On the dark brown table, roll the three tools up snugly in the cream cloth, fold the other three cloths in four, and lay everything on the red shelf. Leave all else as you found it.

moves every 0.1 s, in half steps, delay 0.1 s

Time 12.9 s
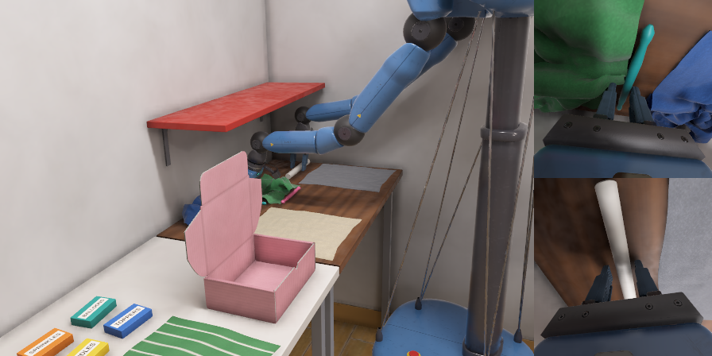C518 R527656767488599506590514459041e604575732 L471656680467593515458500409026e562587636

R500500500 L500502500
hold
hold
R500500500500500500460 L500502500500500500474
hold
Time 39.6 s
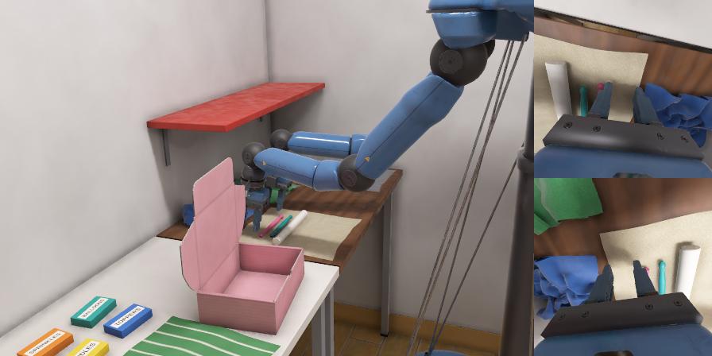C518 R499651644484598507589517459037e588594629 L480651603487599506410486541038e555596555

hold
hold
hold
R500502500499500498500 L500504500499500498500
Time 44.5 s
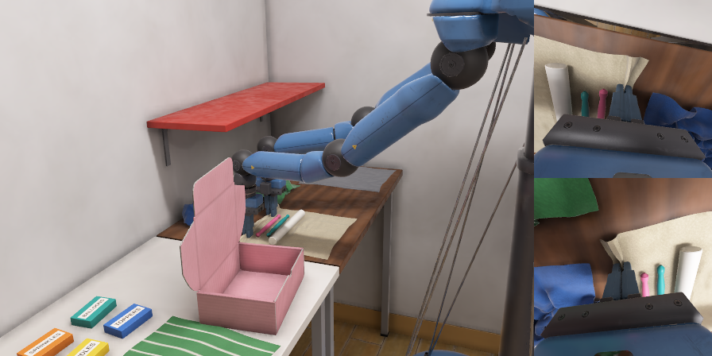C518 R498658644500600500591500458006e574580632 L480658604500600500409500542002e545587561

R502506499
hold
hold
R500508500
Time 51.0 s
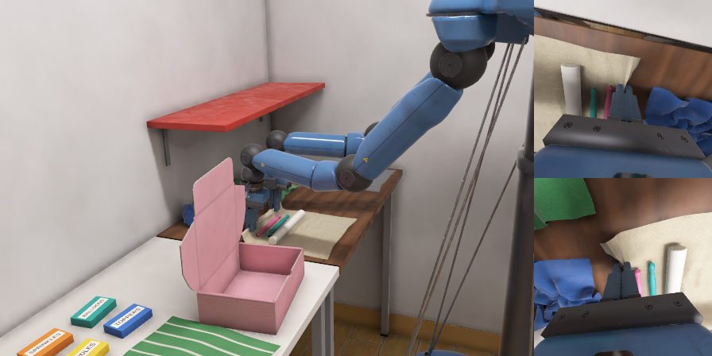C518 R501653643491600504590510458006e586593629 L483652602491599504410490542002e554597555

R518482492506500513500 L518484492506500513500
R522484490506500513490 L520484491506500513500
R524486489508500512500 L524484489506500513500
R524490489506500513500 L524488489506500513500
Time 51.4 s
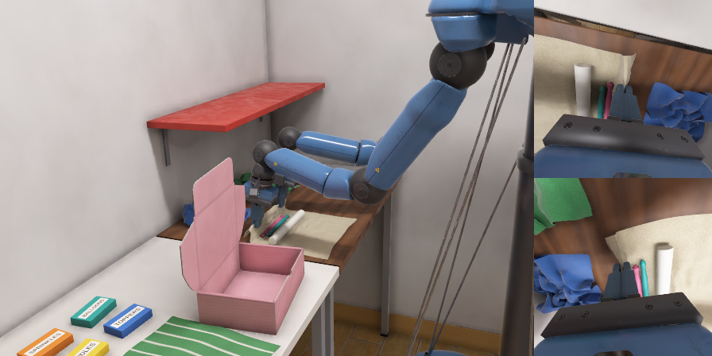C518 R505648641481598508589521459005e595601627 L486648601481598508411480541002e562604550

R524492491505500511500 L524492489505500511500
R524496491505500511500 L524496489505500511500
R524498489505500511500 L524498489505500511500
R524498489504500509500 L524498489504500509500
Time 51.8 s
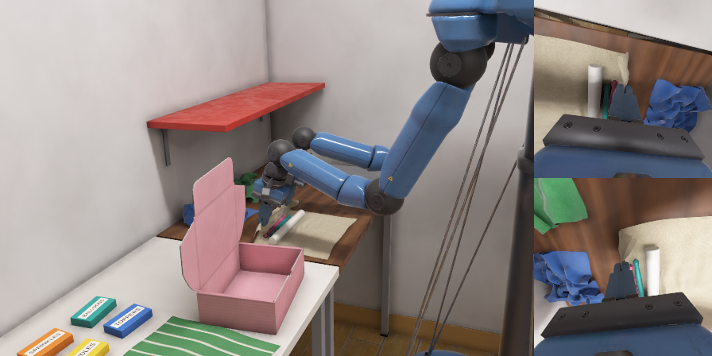C518 R511646639472595513586531460002e605607624 L492646598472595513413470540002e571609545

R524498489504500509500 L525498488504500509500
R522498490503500507500 L524500489504500509500
R520498491503500507500 L519500489503500507500
R515500493 L513500494
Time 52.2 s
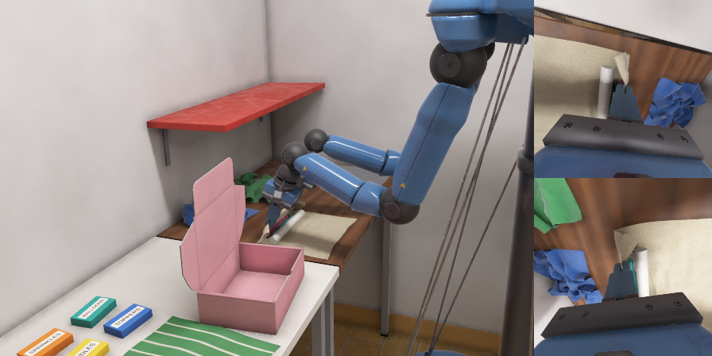C518 R516646636466593515584538461002e613611623 L497646596466593516416462539002e579613540

R509502496503500503500 L507500497501500502500
L504500498
hold
hold
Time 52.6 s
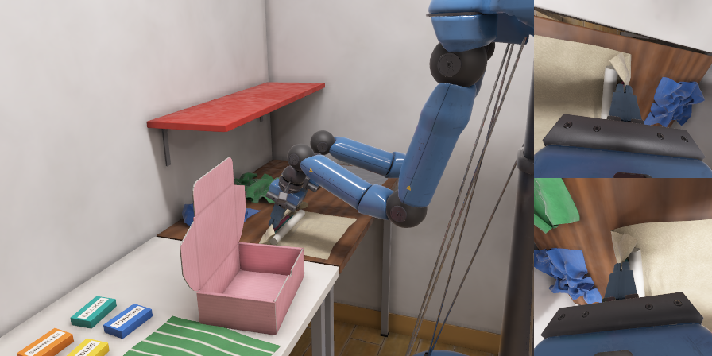C518 R518646635463591517583541462002e617612622 L499646595464592517417460538002e582614538

hold
R500498500
hold
R502498499 L504500498501500502500
R505500497 L507500497
R511500495500500504500 L511498495502500504500
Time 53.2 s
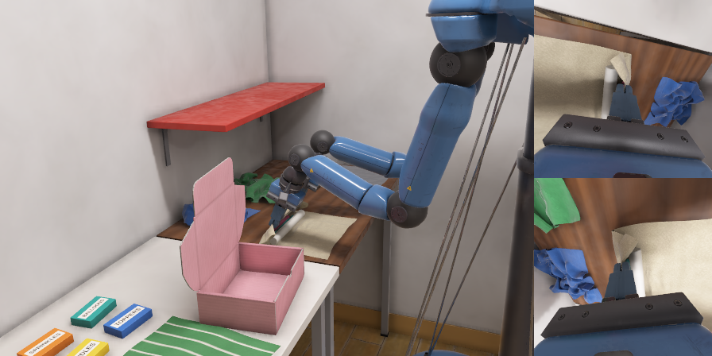C518 R518646635463591517583541462002e617612622 L500646595463591517417459538002e582614538

R516498492 L514498491503498505500
R520500491503500505500 L519500489501498506500
R520500491503502505500 L520500491501500506500
R520500491503502505500 L520502491503500505500
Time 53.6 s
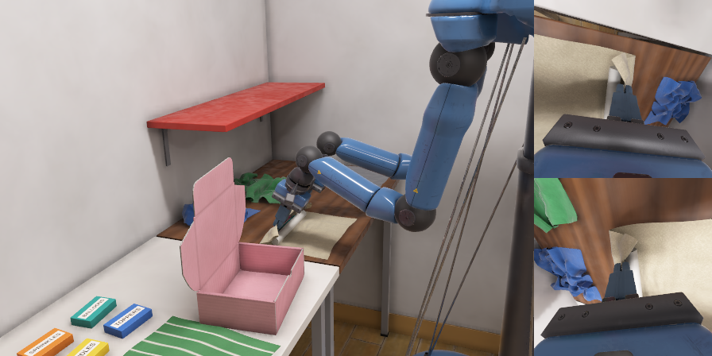C518 R522646634460590518581544462002e622614621 L503646593459590518418456537002e586615535

R518500492503500505500 L520502491503500505500
R521502493502500504500 L520504491503500505500
R521504493502500504500 L520506491502500504500
R520508491502500504500 L520506491
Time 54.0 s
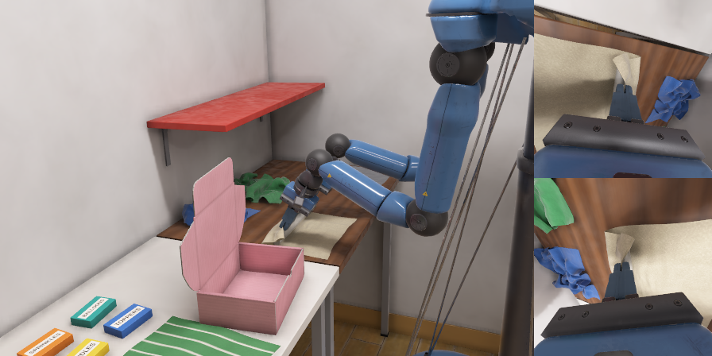C518 R526646632457588519580547462002e628615621 L508647591456588520420452536002e592617531

R520510491502500504500 L520510491501500502500
R518512492 L517512490502500504500
R518514492501500502500 L516512492
R515512493 L515512493
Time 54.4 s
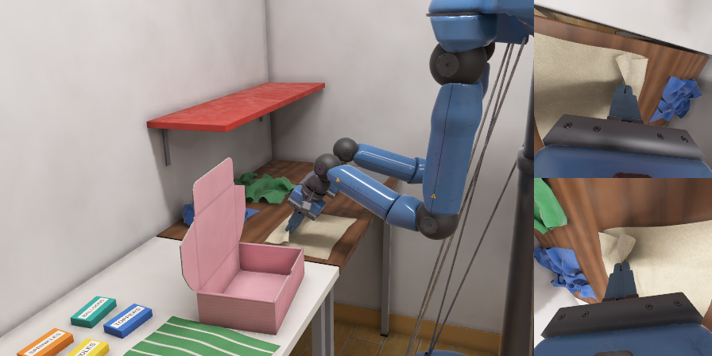C518 R531649630455587520579550463002e635617620 L512649589454587520421450536002e598617526

R511512495 L513512494
R507510497 L509510496
R505506497 L505506497
hold
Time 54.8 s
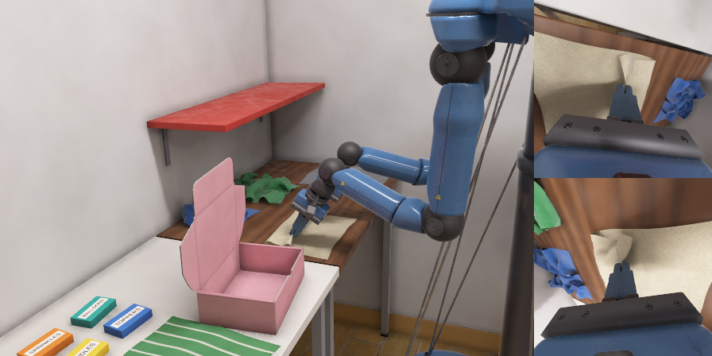C518 R533651629455587520578550463002e637617620 L514651588454586520421450536002e600617524

hold
hold
hold
R500502500 L500502500
R502504499 L502504499
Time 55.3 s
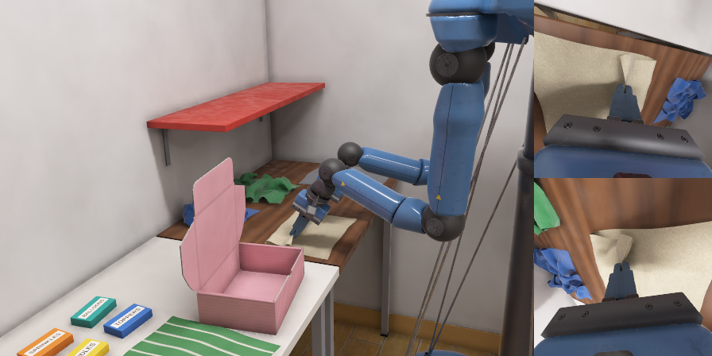C518 R533651629455587520578550463002e637617620 L514652588454587520421450536002e600617524

R504506498 L502506499
R504510500502500499500 L502510499
R503514501 L499514498500502500500
R498516501 L497514499
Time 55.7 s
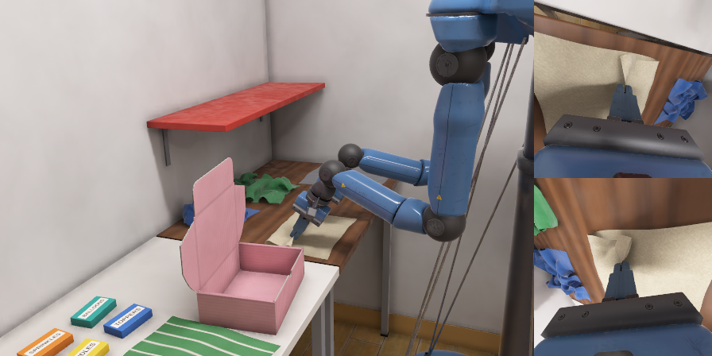C518 R533653628455587521579550463002e638617620 L514654588454587521421450536002e601617524

R495514503 L495512503
R490508507 L491510504
R488504508 L487504506
R485502507 L485500507
